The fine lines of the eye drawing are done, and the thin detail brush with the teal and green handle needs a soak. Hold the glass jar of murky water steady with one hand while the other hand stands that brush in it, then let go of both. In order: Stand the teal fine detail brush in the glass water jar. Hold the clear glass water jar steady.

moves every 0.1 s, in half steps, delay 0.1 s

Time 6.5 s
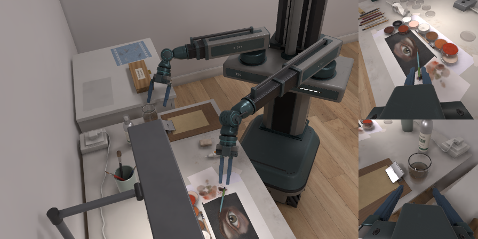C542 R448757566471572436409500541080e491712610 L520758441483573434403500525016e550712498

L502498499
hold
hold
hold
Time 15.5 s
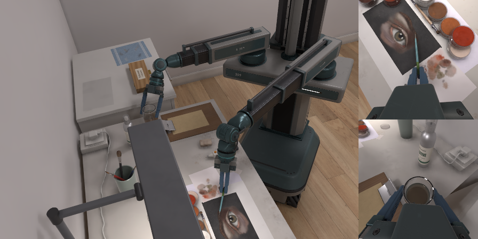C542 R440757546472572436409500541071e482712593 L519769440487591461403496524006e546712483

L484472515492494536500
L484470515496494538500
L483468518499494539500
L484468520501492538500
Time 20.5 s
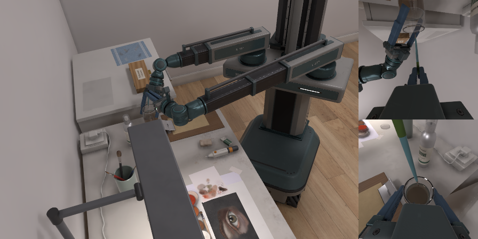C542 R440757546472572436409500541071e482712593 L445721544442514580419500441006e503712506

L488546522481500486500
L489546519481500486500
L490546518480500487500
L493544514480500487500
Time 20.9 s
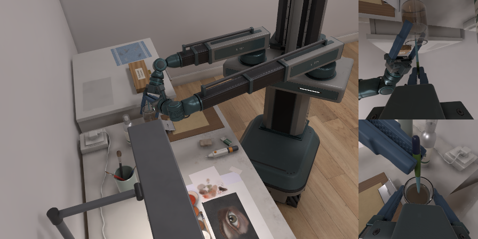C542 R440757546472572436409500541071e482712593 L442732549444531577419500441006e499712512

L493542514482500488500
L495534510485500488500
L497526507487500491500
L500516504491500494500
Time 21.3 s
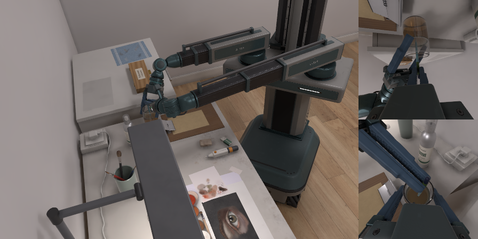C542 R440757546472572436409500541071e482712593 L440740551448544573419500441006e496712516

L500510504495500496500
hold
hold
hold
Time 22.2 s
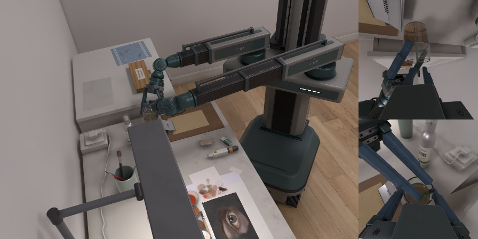C542 R440757546472572436409500541071e482712593 L440743552449548571419500441030e495712517

hold
L506496494
L515494483501500502500
R503496501500500500510 L529488467502500503500
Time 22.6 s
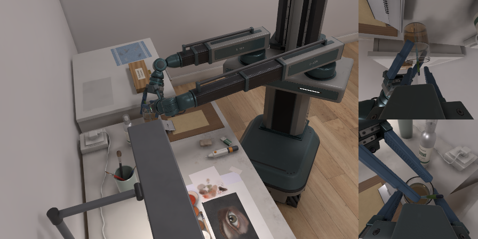C542 R440757546472572436409500541071e482712593 L441742551449548571419500441030e495712516

L540480451506500506500
L546470439512500507500
L550464437514500510500
L547462441514500510500
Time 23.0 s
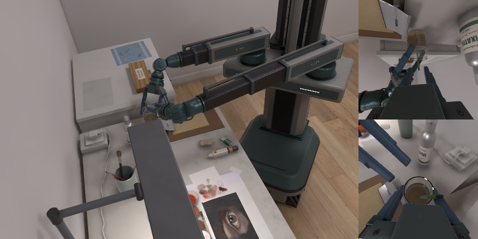C542 R440757547472572436409500541078e482712593 L450737538446540574419500441030e506712503

L542462447514500510500
L533466459511500510500
L523474473509500506500
R504494507 L515484486505500504500
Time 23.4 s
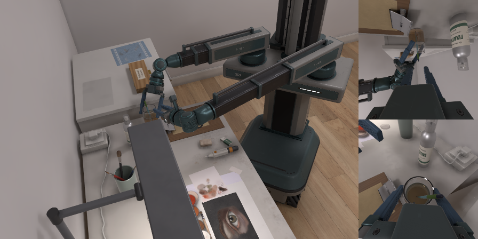C542 R440757546472572436409500541080e482712594 L456732529444531577419500441030e512712495

R510494520498500501500 L507490496
R518490539497500502500
R525486558493500504500
R531480570491500504500
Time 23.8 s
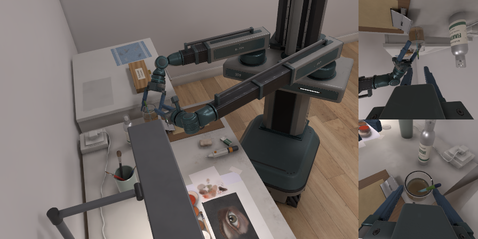C542 R443756554471569434409500541080e486712601 L457730528444529577419500441030e514712493

R534476571489500505500
R529474567487500506500
R521472562487500506500
R512476552489500505500
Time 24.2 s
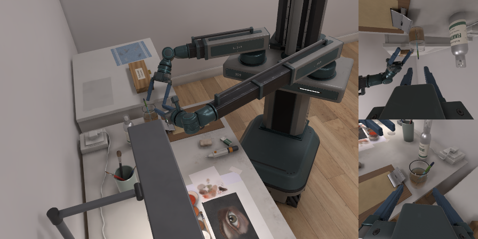C542 R449751568468562428409500541080e494712615 L457730528444529577419500441030e514712493

R506482534492500503500
R500488519495500503500
hold
hold
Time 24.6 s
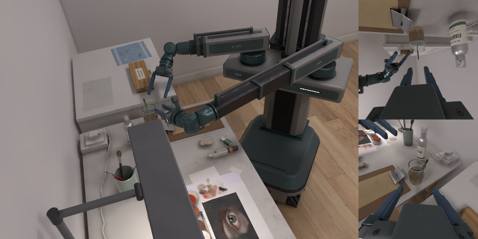C542 R449749573467558426409500541080e495712621 L457730528444529577419500441030e514712493

R502498499500500500500
hold
hold
R503496501
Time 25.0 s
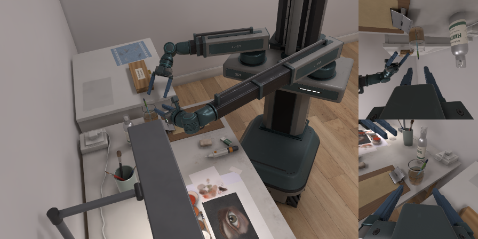C542 R449749573467558426409500541080e495712620 L457730528444529577419500441030e514712493

hold
L502496499
hold
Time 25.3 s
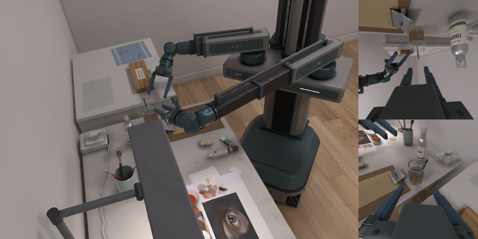C542 R449749573467558426409500541080e495712620 L457730528444529577419500441030e514712493

hold
hold
hold
hold
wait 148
done
